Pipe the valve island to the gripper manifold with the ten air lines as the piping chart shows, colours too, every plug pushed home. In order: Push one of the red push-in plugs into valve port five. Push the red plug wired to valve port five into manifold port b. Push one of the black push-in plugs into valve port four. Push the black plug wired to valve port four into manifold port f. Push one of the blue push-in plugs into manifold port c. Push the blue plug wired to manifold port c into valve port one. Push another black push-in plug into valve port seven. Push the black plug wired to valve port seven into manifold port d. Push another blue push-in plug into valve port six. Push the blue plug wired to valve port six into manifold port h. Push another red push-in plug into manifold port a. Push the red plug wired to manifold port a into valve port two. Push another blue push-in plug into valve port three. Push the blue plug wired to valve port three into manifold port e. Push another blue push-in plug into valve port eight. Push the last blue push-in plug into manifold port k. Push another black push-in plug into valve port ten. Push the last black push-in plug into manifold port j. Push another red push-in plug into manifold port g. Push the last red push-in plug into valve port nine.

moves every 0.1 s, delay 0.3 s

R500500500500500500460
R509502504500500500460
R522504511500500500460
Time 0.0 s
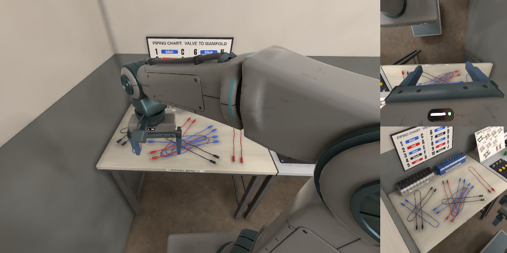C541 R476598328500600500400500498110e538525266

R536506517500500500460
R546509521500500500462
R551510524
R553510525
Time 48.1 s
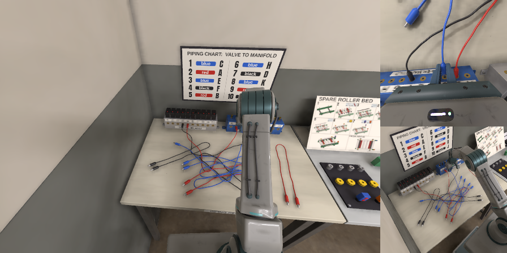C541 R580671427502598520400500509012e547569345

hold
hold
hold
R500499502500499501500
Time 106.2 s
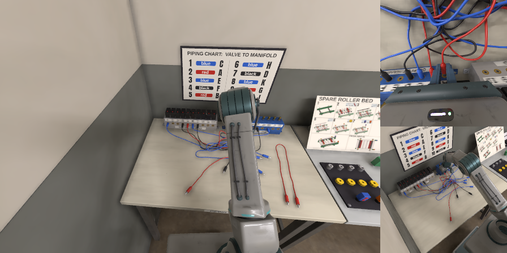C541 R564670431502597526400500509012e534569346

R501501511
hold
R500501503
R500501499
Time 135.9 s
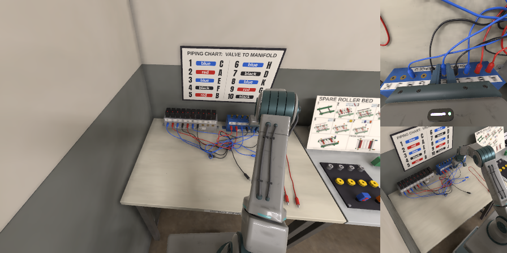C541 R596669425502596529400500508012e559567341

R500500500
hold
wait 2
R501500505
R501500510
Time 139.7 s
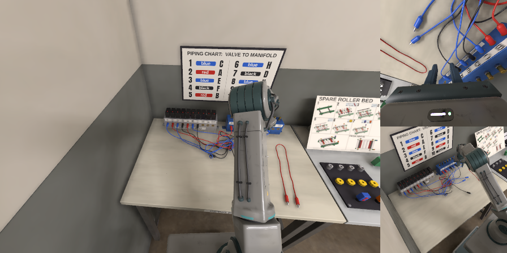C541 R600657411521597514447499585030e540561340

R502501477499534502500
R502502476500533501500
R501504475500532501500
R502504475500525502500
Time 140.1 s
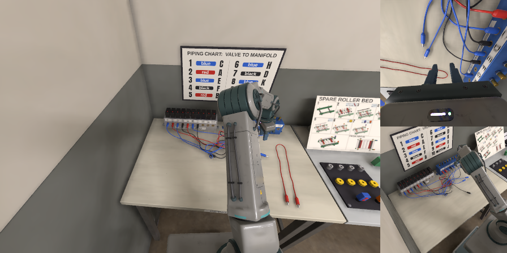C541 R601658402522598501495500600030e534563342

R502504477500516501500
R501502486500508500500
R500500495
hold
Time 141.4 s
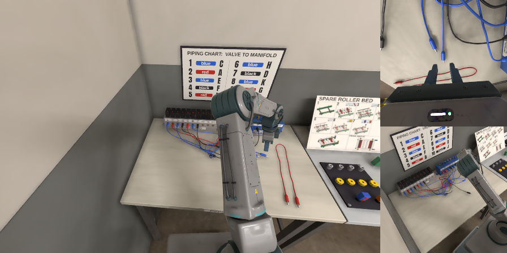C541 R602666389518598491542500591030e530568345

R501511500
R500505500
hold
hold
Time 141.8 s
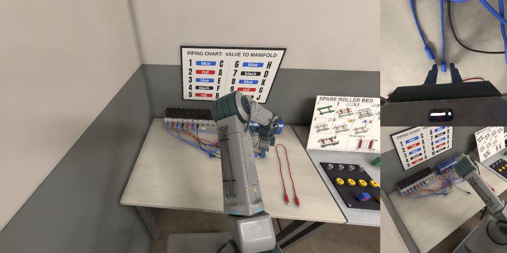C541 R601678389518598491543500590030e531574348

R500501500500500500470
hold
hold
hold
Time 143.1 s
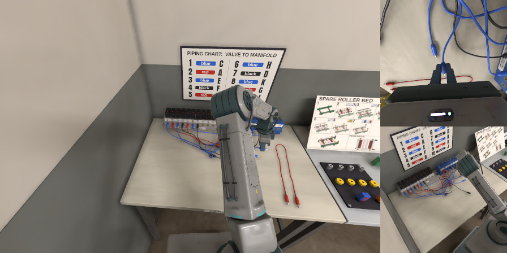C541 R597666391520598496521500598012e529566344

R467486517500458500500
R466488517501458501500e503484485
R465489517500458501500e505487487
R463491518500458500500
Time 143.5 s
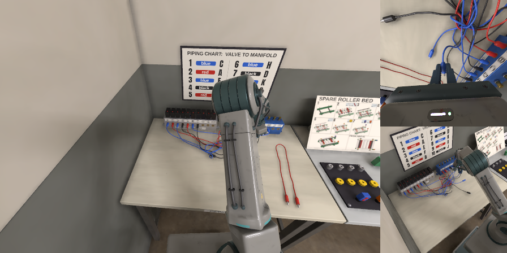C541 R583656398519598508458501591012e527554333

R461492519501459500500
R455492521501460500500
R450493524500464500500
R446495527500478500500
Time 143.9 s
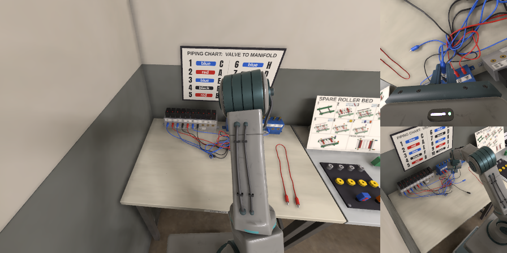C541 R567652406510598518412500548012e530548328

R444498529
R443502529
R446507529
R454518527
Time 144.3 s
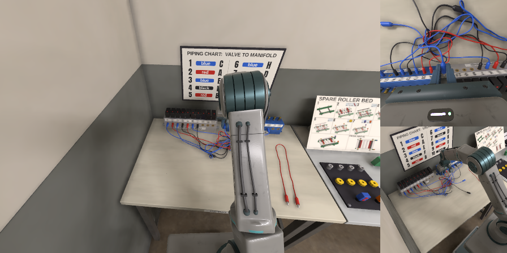C541 R545649417502598521400500508012e529549328

R464528522
R480534515
R493534508
R500530503
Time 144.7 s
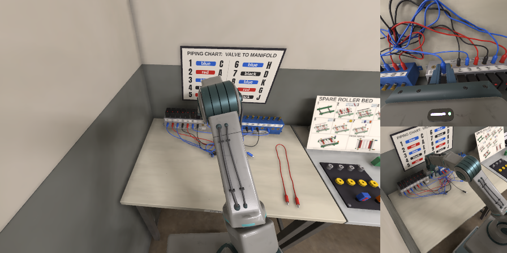C541 R523655429502598520400501508012e518559336

R500523501
R500512500501500500500
R500503500
hold
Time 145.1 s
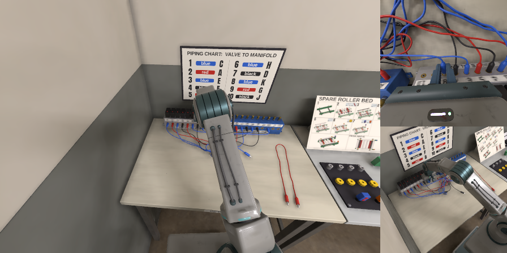C541 R520669432502598521400500508012e516568342

hold
hold
hold
hold
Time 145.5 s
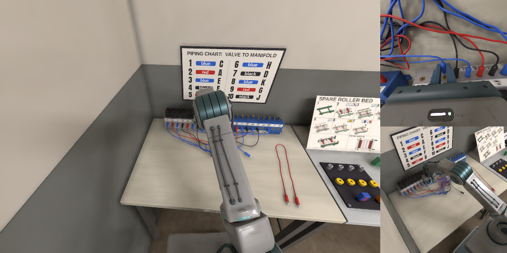C541 R520670432502598521400500508012e516569343

hold
hold
hold
hold
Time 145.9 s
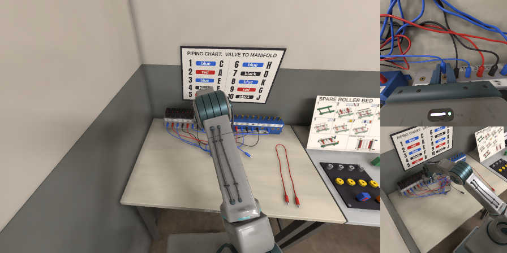C541 R520670432502598521400500508012e516569343

hold
hold
hold
hold
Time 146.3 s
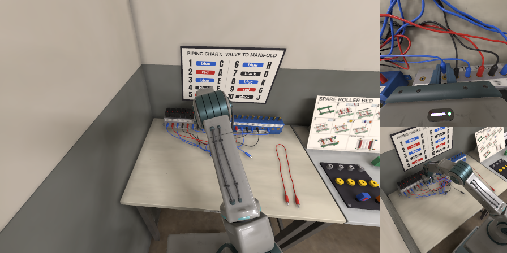C541 R520670432502598521400500508012e516569343

hold
hold
hold
hold
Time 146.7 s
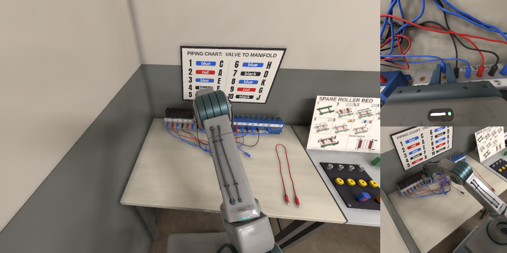C541 R520670432502598521400500508012e516569343

hold
hold
hold
hold
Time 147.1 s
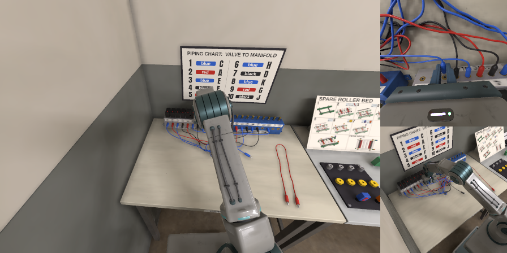C541 R520670432502598521400500508012e516569343

hold
hold
hold
R500500506
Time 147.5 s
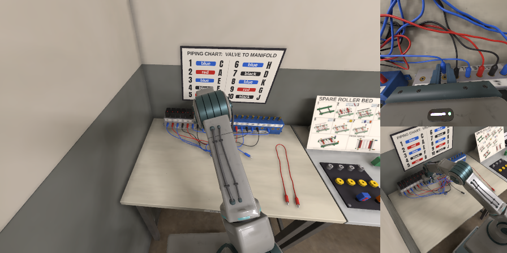C541 R520670432502598521400500508012e516569343

R500500511
R500500512
R500500512
R501501512
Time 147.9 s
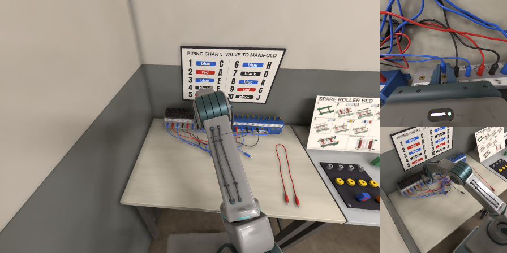C541 R520670434502598521400500508012e516570344

R500501511
R500501511
hold
R500501503
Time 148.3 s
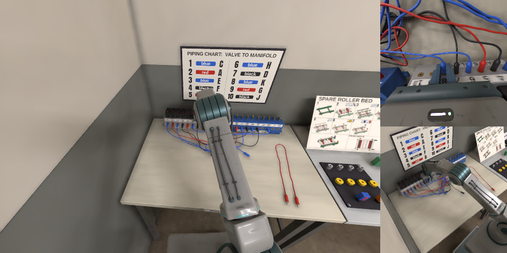C541 R521670438502598520400500508012e516574347

R499501500
R499501499
hold
hold
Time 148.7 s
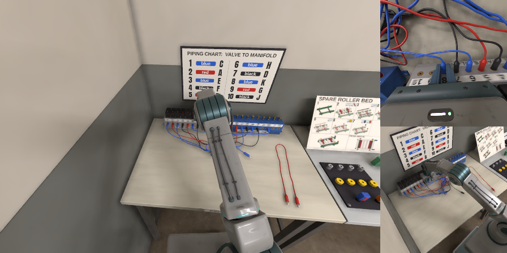C541 R521670438502598521400500508012e517574347

R500501499500500501510
R500501499500500501509
hold
hold
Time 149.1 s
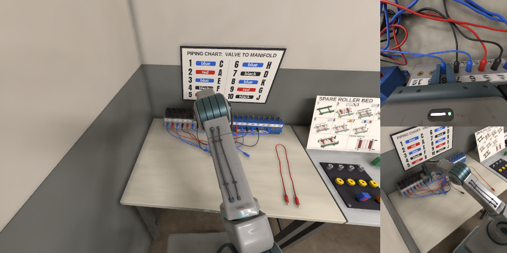C541 R521670437502598522400500508012e516573346

R503492497500501500500e496496497
R508479493e498486491
R516472485499508500509e502478486
R529474476497521500500
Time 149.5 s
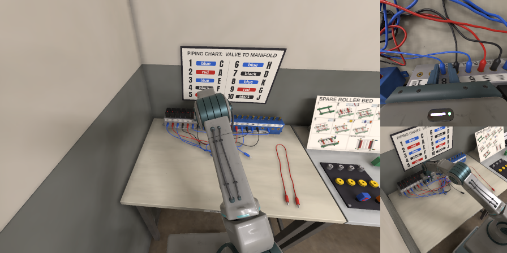C541 R521670437501598521400500508021e517573346

R535482471496530501500
R535489471496533502500
R533495472495534502500
R531498474496534502500
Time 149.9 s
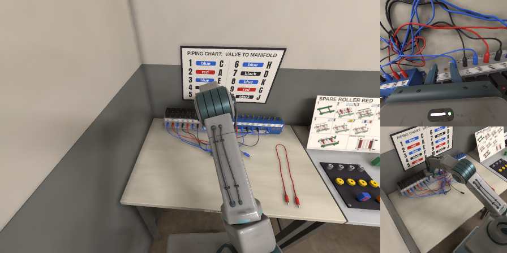C541 R530660429505598518404500529030e517565340

R529499476496533503500
R529500476497533503500
R528501477497533503500
R526501478498533504500
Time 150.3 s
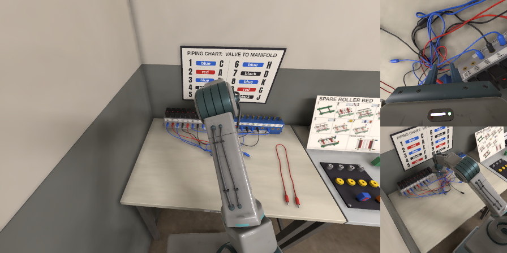C541 R544657417509599509431499572030e517559336

R526500478498533504500
R527501477499533504500e505498500
R527501478500533505500
R527501477500533505500
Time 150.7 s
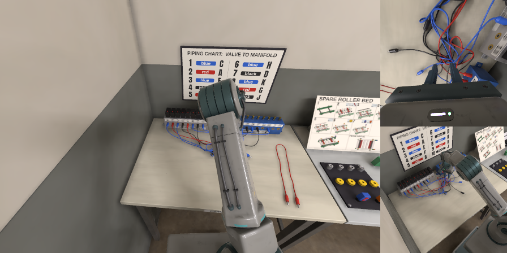C541 R556658407505600502475500597030e519558335

R530501476500534504500
R531502476501533504500
R531503475502531504500
R531503475502528503500
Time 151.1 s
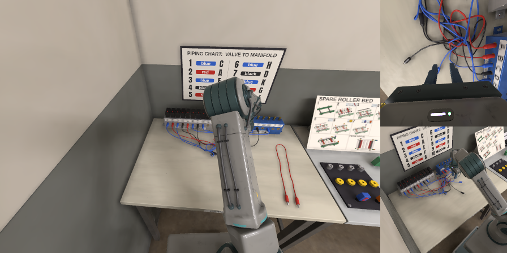C541 R568658397499600500525500597030e522556335

R528502478501522502500
R524502482500513501500
R516502488500506500500
R507501495500502500500
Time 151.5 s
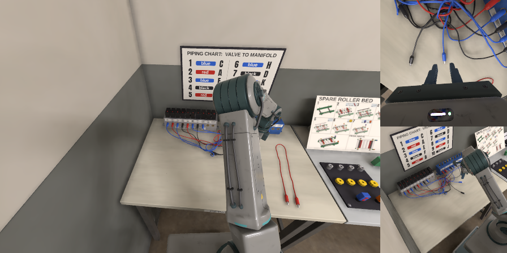C541 R581659386495600505565500576030e528554333

hold
R499500500
hold
hold
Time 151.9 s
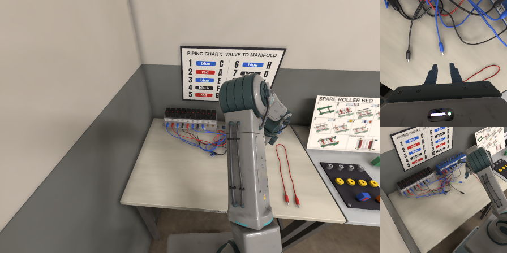C541 R587660382494600505572500570030e532553333

hold
R494508505497497496500
R487518510492494492500
R483526513489491488500
R486528512489490486500e464535521
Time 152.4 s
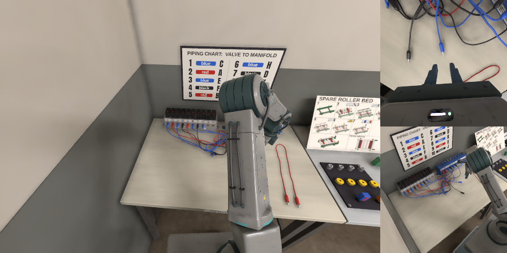C541 R587660382494600505572500570030e532553333

R490527509492493490500
R492525507496496494500
R496520504
R498515502
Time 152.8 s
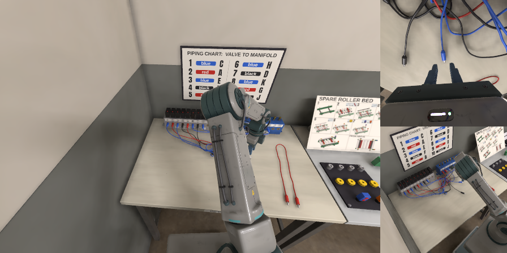C541 R581670387510599491563500578030e520564341

R500509500500500500500
R500504500500500500470
hold
hold
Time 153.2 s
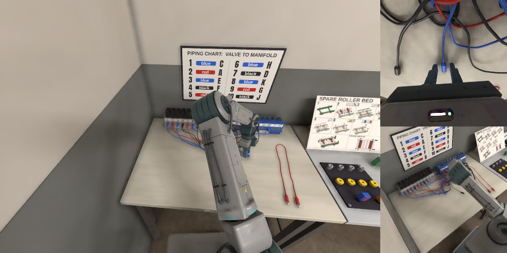C541 R579679389516598488560500580030e516572345

hold
hold
hold
hold
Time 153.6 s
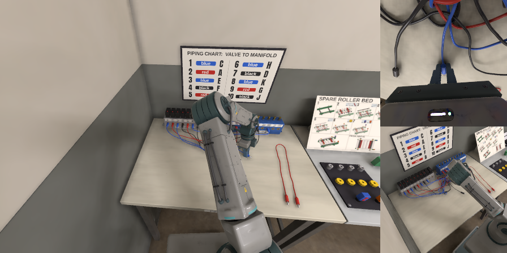C541 R579679389516598488560500580012e516572345

hold
hold
R502485501500498500500
R506469502500494500500
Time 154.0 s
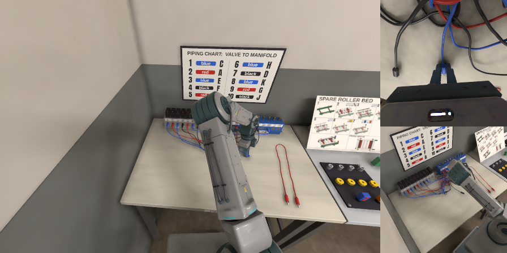C541 R579679389516598488560500580012e516572345

R514459506500483500500
R523459510499472499500
R530466514499467498500
R533476515499466497500
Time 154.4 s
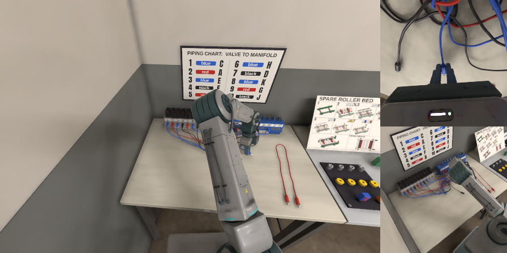C541 R580673389517598489556500583012e517569343

R535484516500465497500
R535488516501465498500
R535490517501466498500
R534492517501466498500
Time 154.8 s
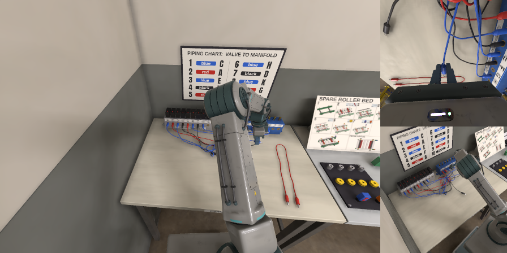C541 R591658395522597497513500599012e525560339

R533494518501465498500
R532495518502465498500
R532497519502466498500
R533499519502466498500e542509498
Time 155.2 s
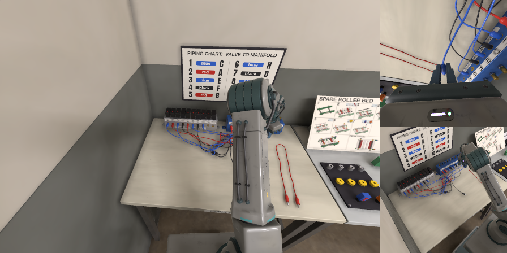C541 R606654402523597509462500592012e540557337

R535502520502465499500e545515499
R536504522503465499500
R536512522503467499500
R533520522503470500500
